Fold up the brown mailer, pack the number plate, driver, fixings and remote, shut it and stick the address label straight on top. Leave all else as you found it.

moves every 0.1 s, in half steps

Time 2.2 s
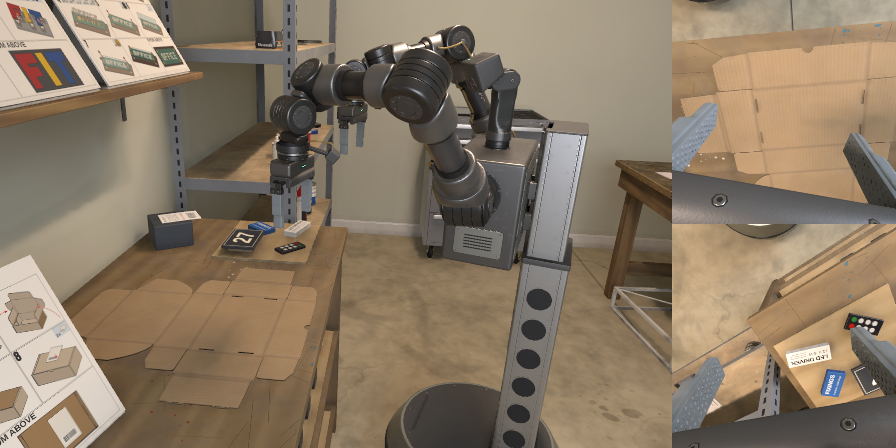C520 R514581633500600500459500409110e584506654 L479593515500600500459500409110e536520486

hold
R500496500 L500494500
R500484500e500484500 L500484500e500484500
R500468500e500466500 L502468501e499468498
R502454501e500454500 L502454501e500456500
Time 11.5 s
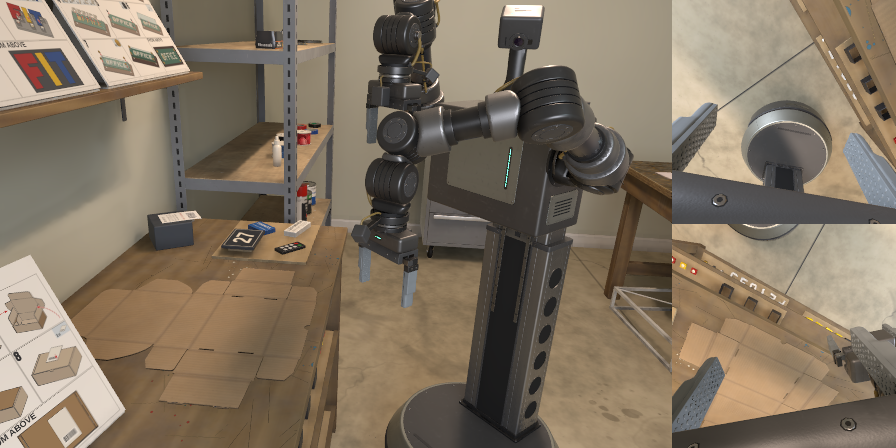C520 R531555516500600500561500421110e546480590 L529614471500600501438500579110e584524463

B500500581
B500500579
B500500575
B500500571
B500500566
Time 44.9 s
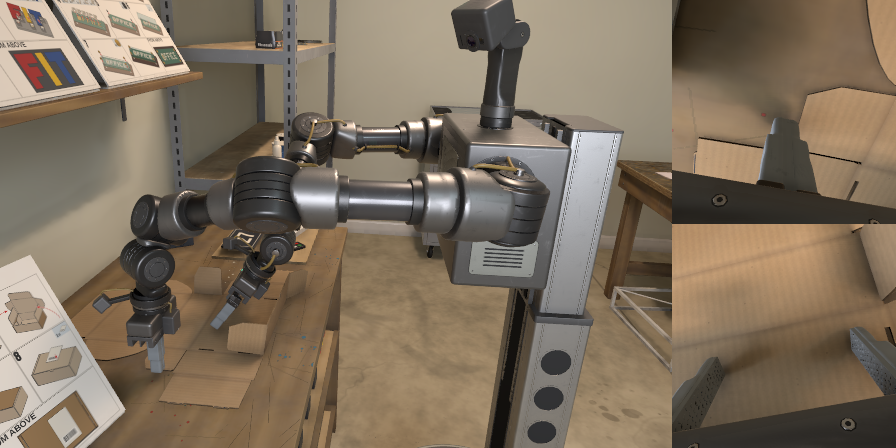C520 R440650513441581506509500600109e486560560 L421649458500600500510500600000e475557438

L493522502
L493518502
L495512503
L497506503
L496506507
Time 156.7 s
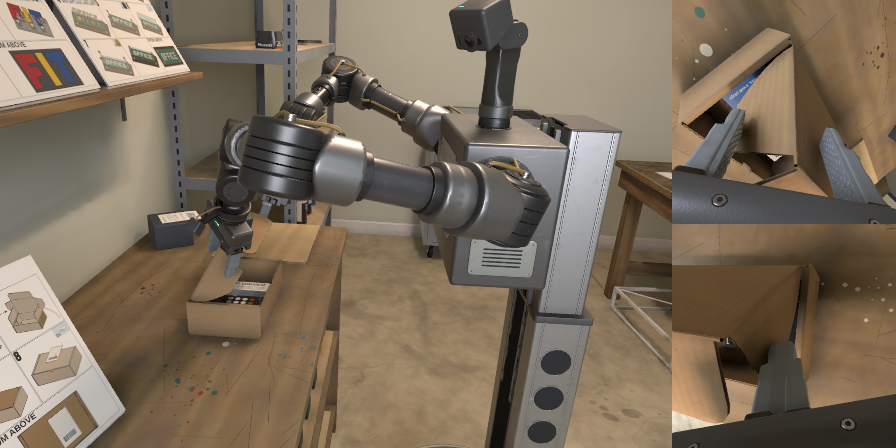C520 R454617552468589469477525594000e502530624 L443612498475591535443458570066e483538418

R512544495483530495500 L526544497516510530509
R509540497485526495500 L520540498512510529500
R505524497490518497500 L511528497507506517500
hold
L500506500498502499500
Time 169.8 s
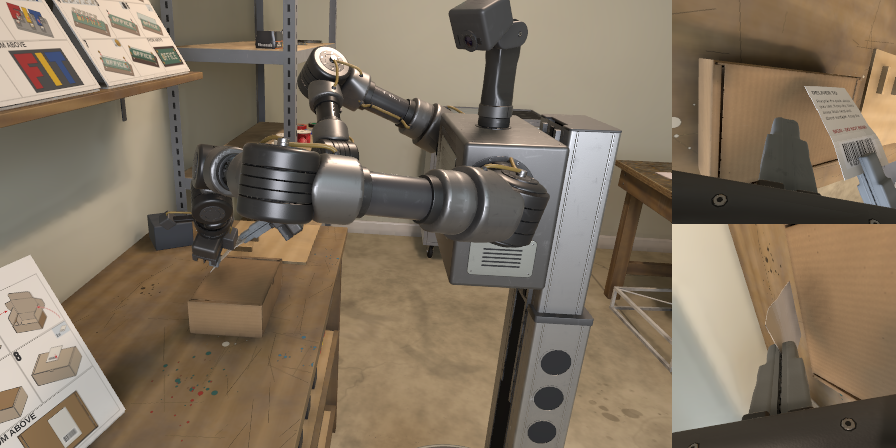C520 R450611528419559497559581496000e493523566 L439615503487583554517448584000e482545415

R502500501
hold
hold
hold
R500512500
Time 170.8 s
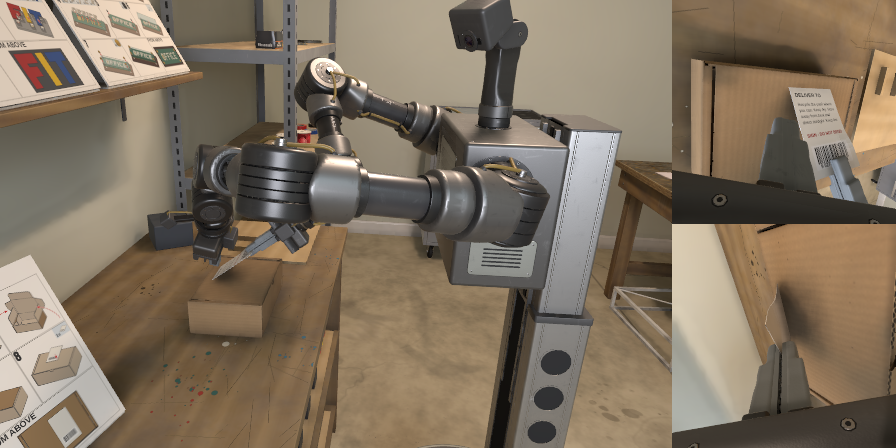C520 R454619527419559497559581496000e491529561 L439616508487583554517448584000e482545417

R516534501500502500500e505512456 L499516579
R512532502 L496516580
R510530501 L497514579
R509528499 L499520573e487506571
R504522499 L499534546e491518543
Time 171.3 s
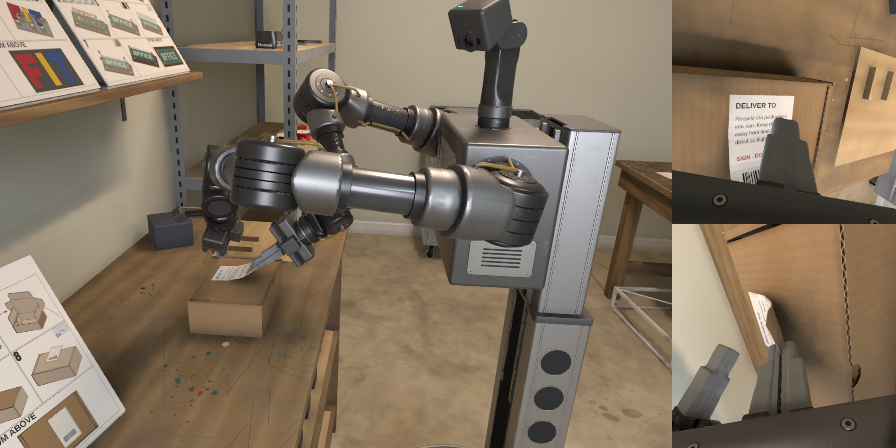C520 R456627527419559498559581496000e492534553 L438621528487583554517448584000e477548435

R502518501 L499546516e493532515
R500510500 L500546500e496534501
L501536498e498524501
L501526498e499514504
L500518500
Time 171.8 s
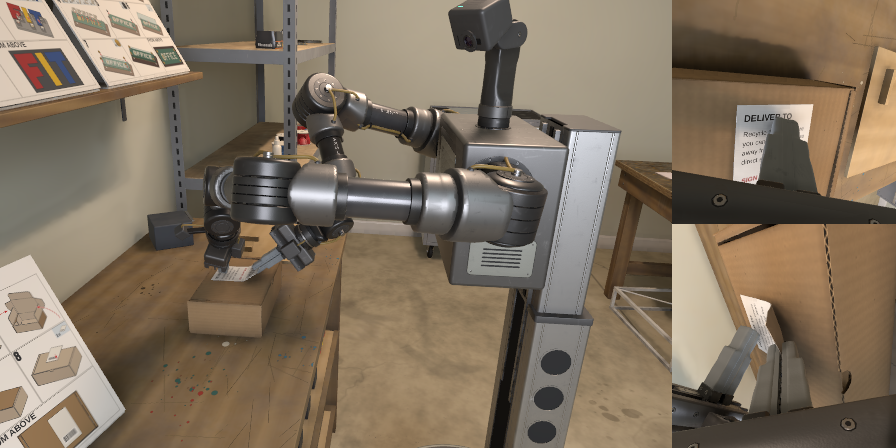C520 R457629527419559498559581496000e491536552 L438631529487583554517448584000e475555438

L502514501
L502514501
L500512500
hold
hold
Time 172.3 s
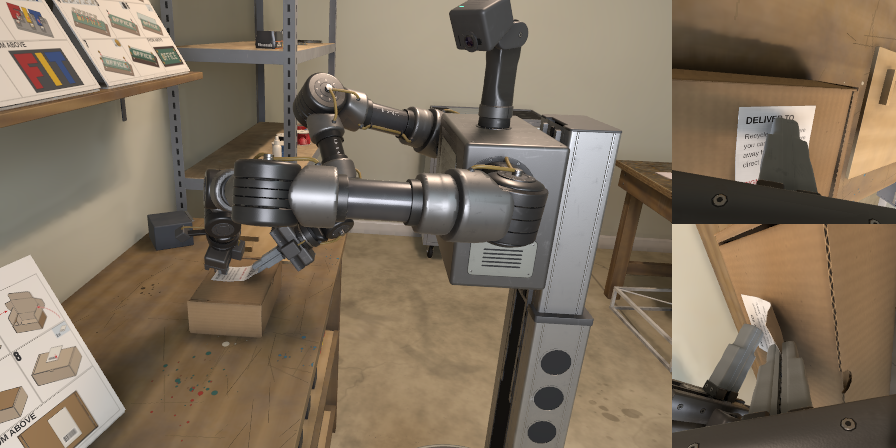C520 R457629527419558498559581495000e491536552 L438631529486583555518448583000e475556438

R500500500500500500513
hold
R500500500
hold
R506494500
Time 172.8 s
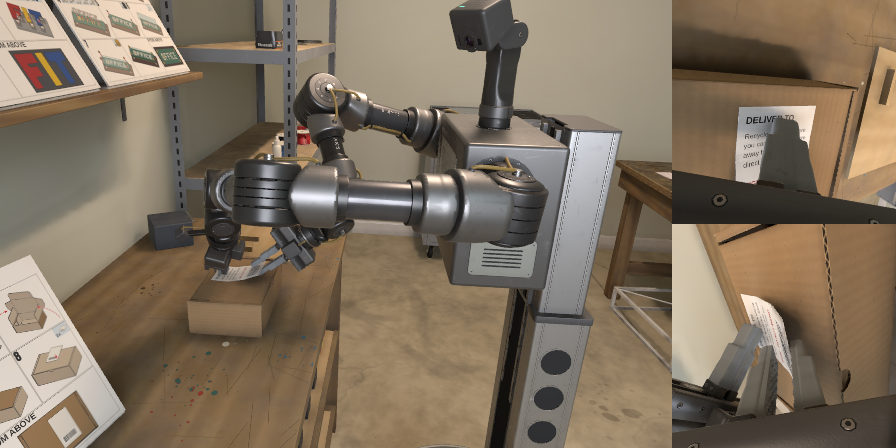C520 R457629527419558498558581495013e491536552 L438631529486583555518448583000e475556438

R518484501
R526470516498500493500
R527456542498500479500
R518448570497500468540
R507446588497500463540
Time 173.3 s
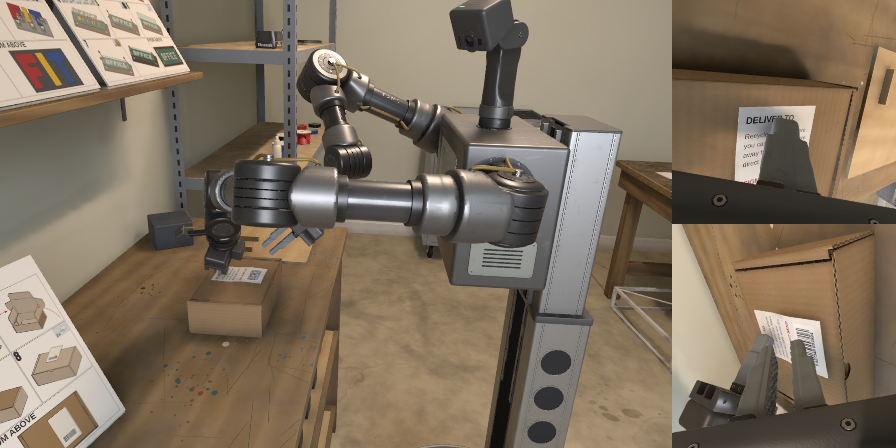C520 R463620535427568498568573495013e492524568 L438631529486582555518447583000e475556438

R496452595497500463540e531452712 L502506501
R487458596497498461540e547472701 L500496500
R485464596495498461529e555490676 L520490498
R486470594495500463500e555500640 L554488496
R492478573497500474500 L560494495
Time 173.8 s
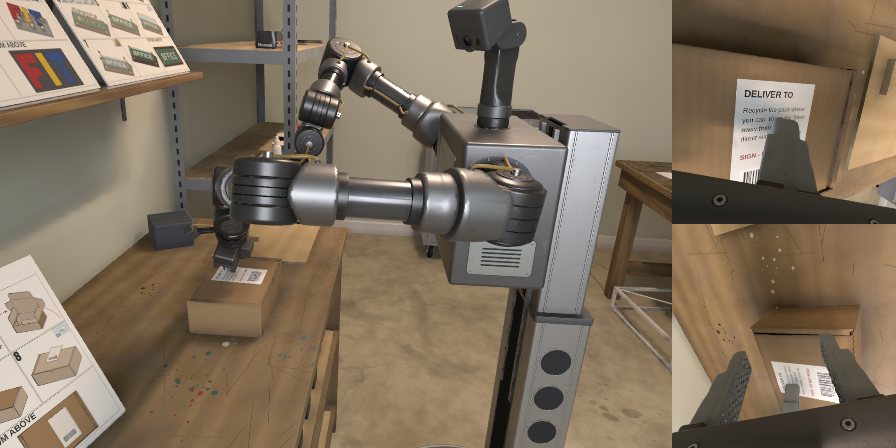C520 R460610560454589495589546493060e504518615 L443630528487583554517448584000e476554435

R498488533500500487500 L533506495
R498498506 L507514496
R496502499500500500500 L499520498
L498514499
L500512500
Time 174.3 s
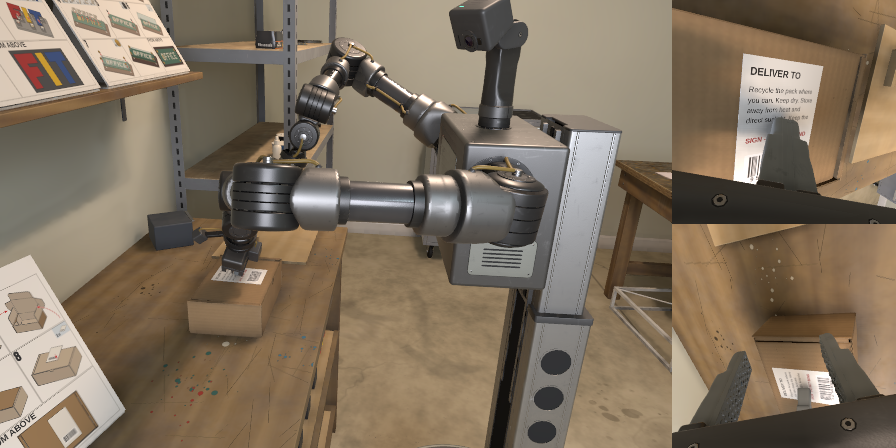C520 R460608564459591494591541493060e506518621 L447632528486583555518448583000e476556434

L500506500
L500496500
L519490500
L554488496
L562494496
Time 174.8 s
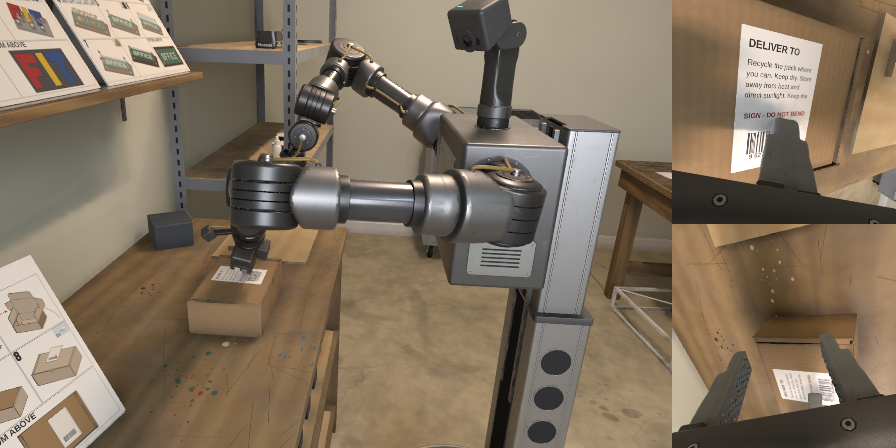C520 R459608565459591494591541493060e506518621 L452630528487583554517448584000e476554432

R502498499 L537506497
L509516499
L498520499
L498514501
L500512500
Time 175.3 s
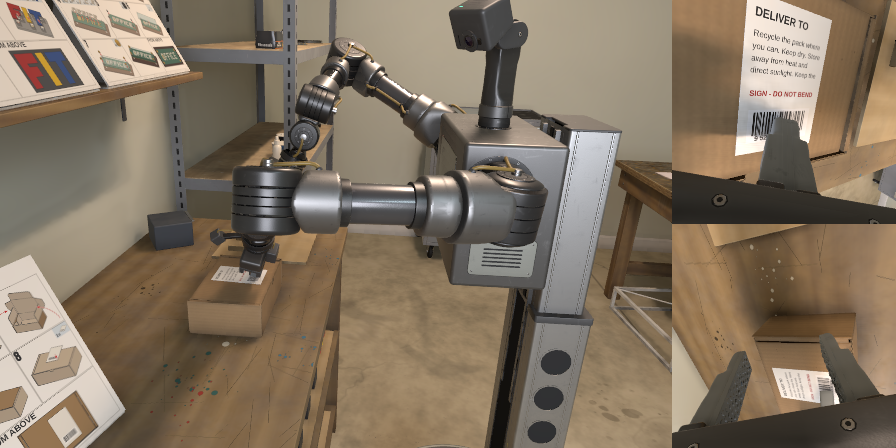C520 R460608564459591494591541493060e506518621 L457632527486583555518448583000e476556431

hold
hold
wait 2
R498500501
R495502503
hold
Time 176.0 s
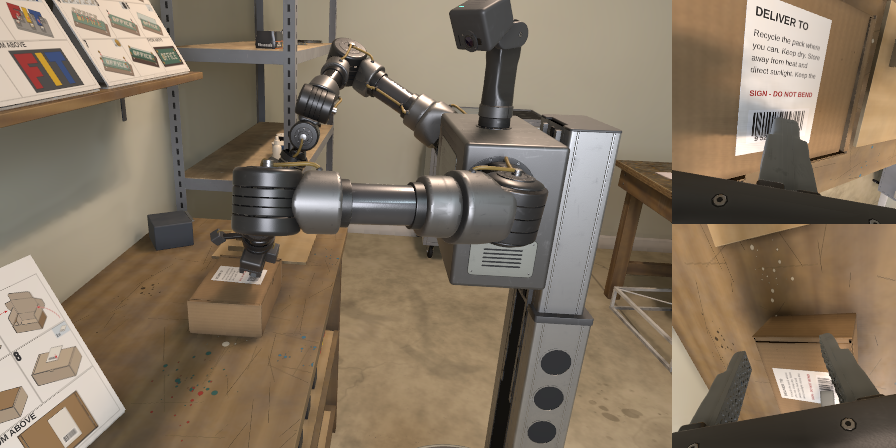C520 R460608565459591494591541493060e506518621 L457632527486583555518448583000e476556431

hold
hold
L500498500
L499480498498500499540
L497448489500500500540
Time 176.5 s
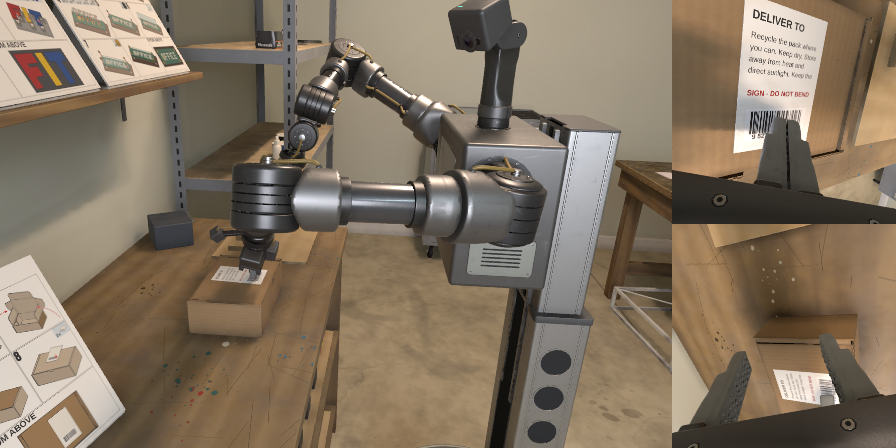C520 R459609565459591494591541493060e506519621 L456629527487583554517448584007e476555431

R502498501 L496422474500500500540e513442472
L494416458500502500540e519436460
L493422448500502500531
L487432440
L485442435
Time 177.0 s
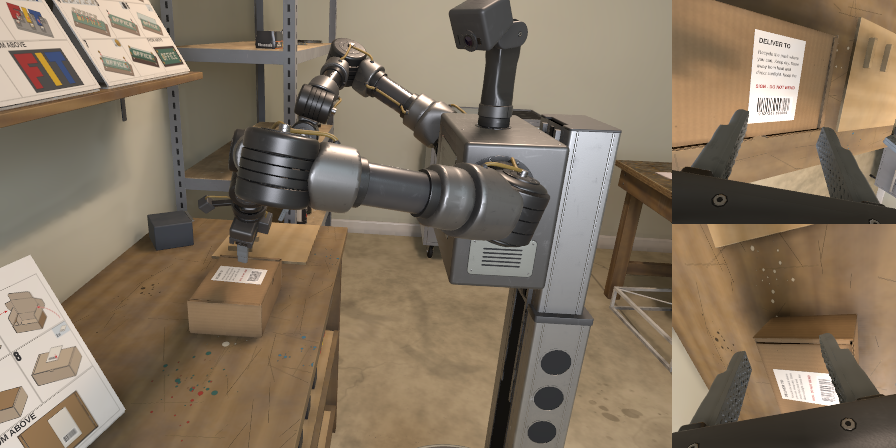C520 R459608565459591494591541493060e506518621 L454609514487583555518448583060e482541419

L487456441
L492470458
L496484478
L498494493
hold
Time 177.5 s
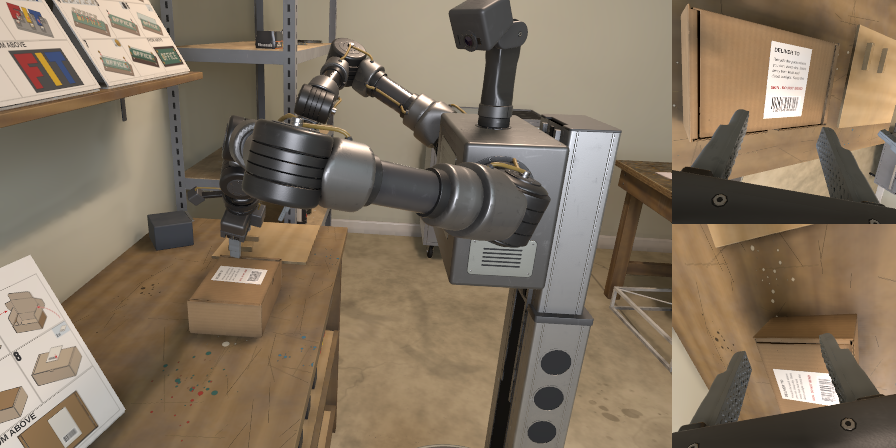C520 R459608565459591494591541493060e506518621 L453604506487583555518448583060e486538411

hold
hold
hold
hold
hold
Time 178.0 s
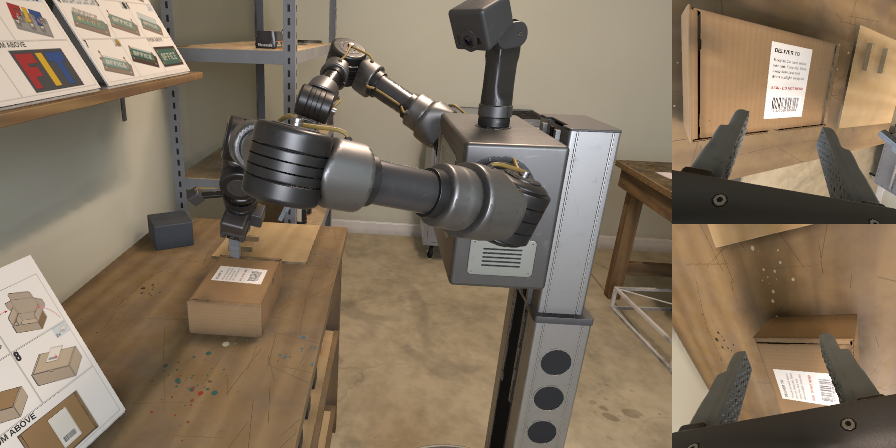C520 R459608565459591494591541493060e506518621 L452604506487583555518448583060e486538411

hold
hold
hold
hold
hold
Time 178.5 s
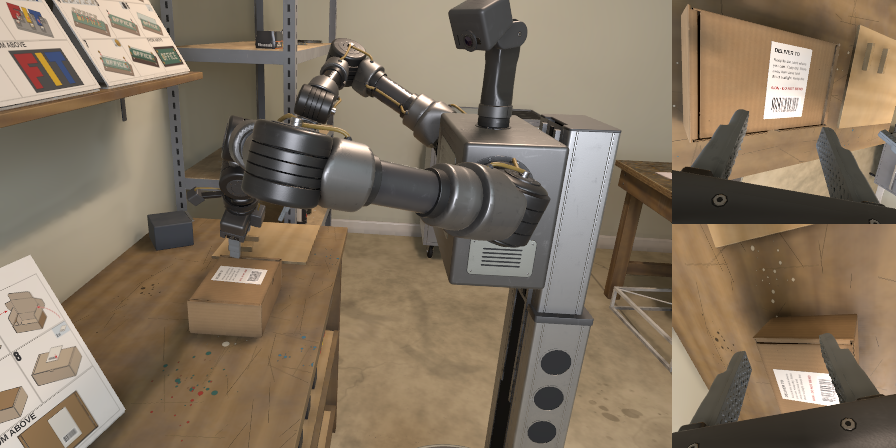C520 R459608565459591494591541493060e506518621 L452604506487583554518448583060e486538411

done
